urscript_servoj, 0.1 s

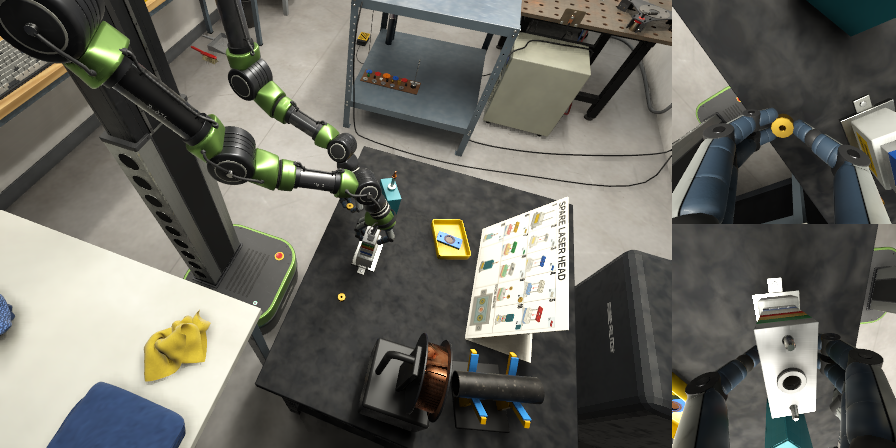R joints -25 27 48 -20 -45 -145, 604 -4 108, -11 -1 -99, -99 0 11, 40, tips 0 -28 145, 12 29 146, -12 29 147. L joints -11 0 77 21 -43 145, 494 118 71, -2 1 -100, 83 -56 -3, 15, tips 0 17 144, 12 -15 147, -12 -14 146. Torso joints 843. Base. Camera 664 -604 1054, -16 53 -83, 94 34 4
servoj([-0.4302, 0.4653, 0.8330, -0.3442, -0.7776, -2.5314]) # right
rq_move(174) # right
set_thumb([0.000, -0.028, 0.145]) # right
set_index([0.012, 0.029, 0.146]) # right
set_middle([-0.012, 0.029, 0.147]) # right
servoj([-0.1843, 0.0005, 1.3462, 0.3723, -0.7484, 2.5374]) # left
rq_move(225) # left
set_thumb([0.000, 0.017, 0.144]) # left
set_index([0.012, -0.015, 0.147]) # left
set_middle([-0.012, -0.014, 0.146]) # left
set_torso([0.843])
set_base([0.000, 0.000, 0.0000])

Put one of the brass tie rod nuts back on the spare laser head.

servoj([-0.4319, 0.4085, 1.0748, -0.2952, -0.9531, -2.6054]) # right
rq_move(152) # right
set_thumb([0.000, -0.034, 0.145]) # right
set_index([0.012, 0.034, 0.146]) # right
set_middle([-0.012, 0.034, 0.147]) # right
servoj([-0.1905, -0.0455, 1.6266, 0.2837, -0.9611, 2.6780]) # left
rq_move(255) # left
set_thumb([0.000, 0.003, 0.139]) # left
set_index([0.012, -0.002, 0.142]) # left
set_middle([-0.012, -0.003, 0.142]) # left
set_base([0.000, 0.000, 0.0005])
